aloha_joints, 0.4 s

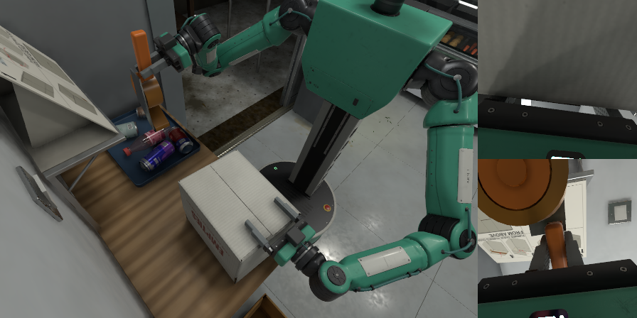R joints 27 43 -6 131 16 -80 33, 613 -372 1250, 95 -14 -27, 14 99 -4, 22. L joints 43 37 -47 82 140 -66 -85, 612 96 1073, -11 -99 -2, 99 -11 0, 94. Torso joints 736. Base. Camera 896 203 1667, -49 -36 -79, -68 72 9
[0.753, 0.637, -0.819, 1.438, 2.442, -1.158, -1.487, 0.86, 0.478, 0.750, -0.109, 2.292, 0.285, -1.393, 0.581, 0.20, 0.736, 0.000, 0.000, 0.000]

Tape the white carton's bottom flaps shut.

[0.789, 0.570, -0.852, 1.375, 2.405, -1.142, -1.491, 0.86, 0.485, 0.751, -0.112, 2.290, 0.287, -1.395, 0.578, 0.00, 0.735, -0.015, 0.024, 0.003]
